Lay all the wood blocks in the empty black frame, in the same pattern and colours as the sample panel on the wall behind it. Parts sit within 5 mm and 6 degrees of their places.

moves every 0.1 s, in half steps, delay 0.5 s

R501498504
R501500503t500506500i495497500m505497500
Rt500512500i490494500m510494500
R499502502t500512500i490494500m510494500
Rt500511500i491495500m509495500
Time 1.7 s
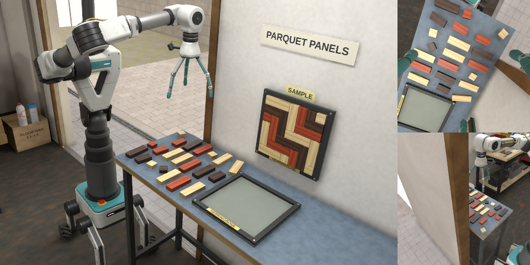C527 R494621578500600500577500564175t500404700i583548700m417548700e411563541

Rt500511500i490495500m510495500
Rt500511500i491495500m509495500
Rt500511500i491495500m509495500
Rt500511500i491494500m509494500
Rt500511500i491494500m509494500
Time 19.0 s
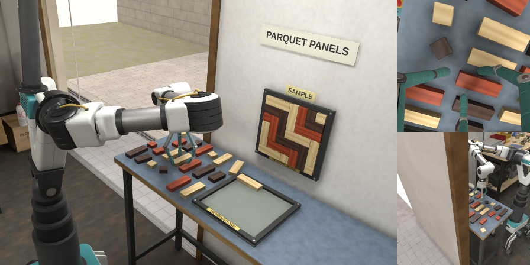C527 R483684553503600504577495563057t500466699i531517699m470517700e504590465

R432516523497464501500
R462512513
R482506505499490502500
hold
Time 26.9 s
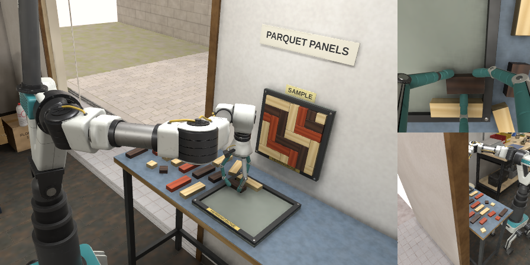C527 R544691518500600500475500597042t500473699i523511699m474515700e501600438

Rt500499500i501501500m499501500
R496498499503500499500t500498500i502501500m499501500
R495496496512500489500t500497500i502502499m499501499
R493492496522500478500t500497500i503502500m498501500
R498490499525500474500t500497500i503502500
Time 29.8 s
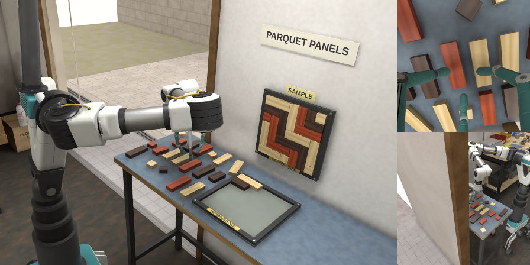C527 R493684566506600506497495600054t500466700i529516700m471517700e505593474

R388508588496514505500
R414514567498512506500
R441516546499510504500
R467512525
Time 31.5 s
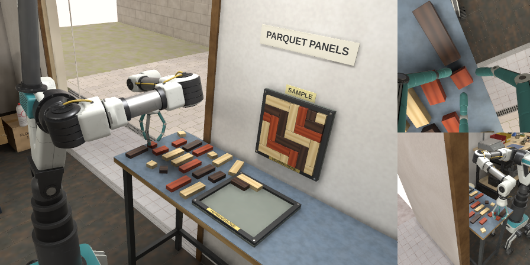C527 R453690598500600500514500599047t500470699i525514699m474515699e493596517

hold
hold
Rt500506500i495497500m505497500
Rt500512500i490494500m510494500
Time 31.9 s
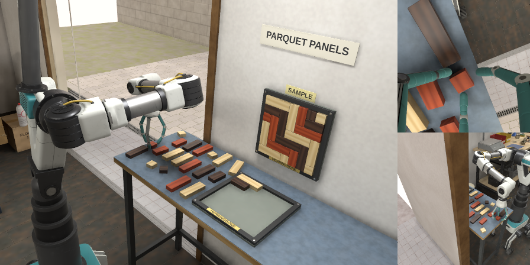C527 R453693598500600500514500599050t500469700i527516700m473516700e492598517

Rt500513500i489494500m511494500
Rt500502499i498499499m503498499
Rt500503498i499499498m505495497
Rm505493497
R498486499t500508498i495497499m507492498
R498462499
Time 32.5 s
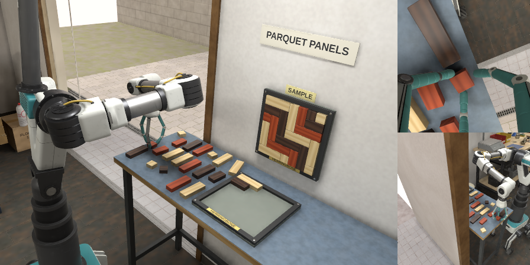C527 R453693598500600500514500599034t500476701i519511700m479514701e492598517

R506444494500494500500
R519438481500486500500
R545452456500474500500t500507499i498499500m506492498
R578470426498462499500e542488408
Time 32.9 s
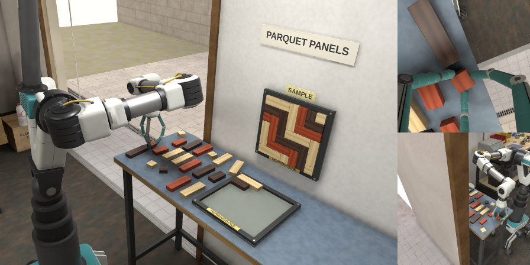C527 R453693598500600500514500599034t500475700i518510698m480514699e492598517

R602486404498452499500e548494383
R613494393500448500500e546500368
R617498390500446500500
R617500388498446499500
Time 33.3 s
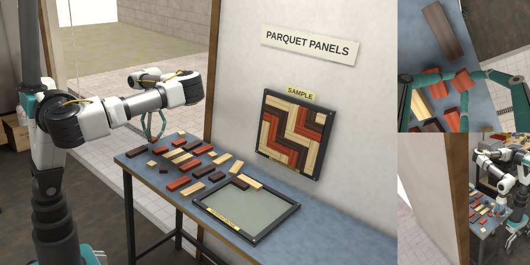C527 R455685596500600501509499600032t500476699i517510698m479514700e493594515

R617500388498444499500
R617498388498444499500i497498499m507491498e514512368
R617498388498444499500e506510374
R617496390499444497500e499508378
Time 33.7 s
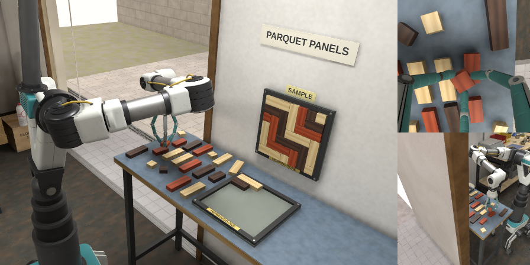C527 R475683578500600501478499598033t500476700i517510699m479514700e502593491

R617498390499444497500
R617496390499446497500
R617498388498446499500
R617498388498444499500e481516406
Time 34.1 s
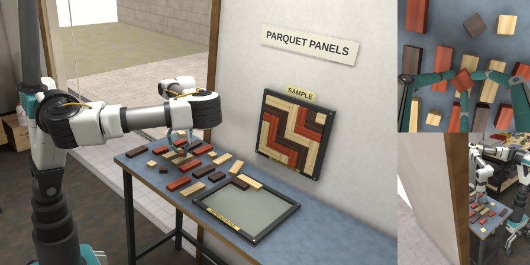C527 R495683559499600501449499586033t500476700i516510699m479513700e506595469

R613498393500444500500e481512421
R605500401501444498500e483510436
R584504420499450497500
R560510442499458497500
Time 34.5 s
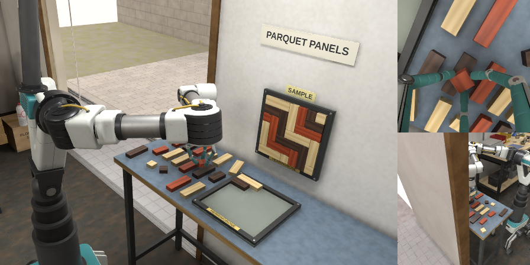C527 R516683540500600500424499565033t500476700i516510699m479513700e504598450

R537510463499470497500i499498499m506492497
hold
hold
hold
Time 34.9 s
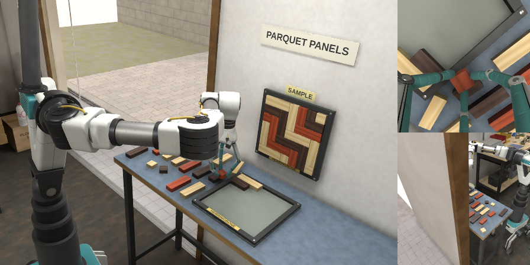C527 R534683523499600501408499539033t500476700i516510699m479513700e501599438

hold
R497508501
R497516503
R498520506
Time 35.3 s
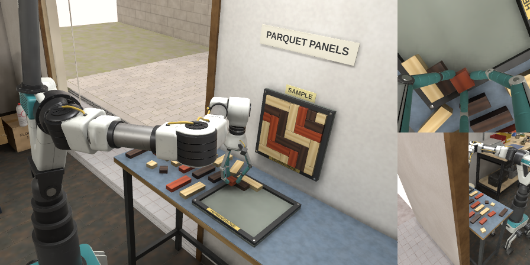C527 R539685519500600500404500527033t500476700i517510698m479513700e500601436

R498516506
R498512508
R498508508
R496506505
hold
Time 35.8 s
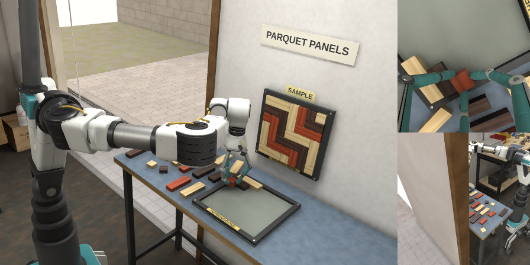C527 R539687519500600500404500526033t500476700i517510698m479513700e501602436

hold
hold
Rt500505499i499499500m505494499
R497498501t500502500m502498500
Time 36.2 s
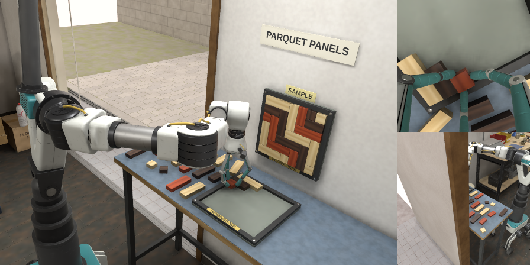C527 R539689520500600500404500526033t500476700i517510698m479513700e501602437

Rt500499500i501500500m499500500
Rt500499500i501501500m499501500
R497496501t500498500i502501500m498501500
R497490501t500498500i503502500m498501500
R497480501t500494499i506504500m495503499
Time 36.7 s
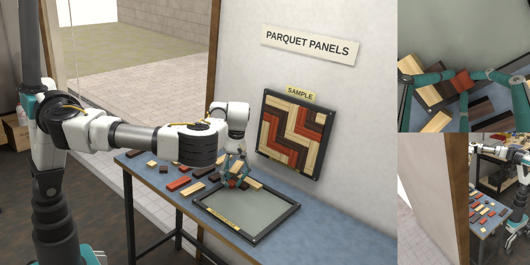C527 R539690520500600500404500526033t500476700i517510698m478513700e501603437

R494470498t500496499i506504500m497501499
R482468496500494500500i505503501
R465472491500486500500m500499500
R433480485500474500500e486496464
